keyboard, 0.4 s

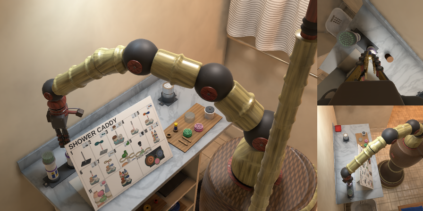R -370 1212 1095, 0 100 0, -3 0 100, 11. Base. Camera 1370, 0 68 74, 100 -1 0

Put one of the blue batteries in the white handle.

> d1 f5 s1 x11
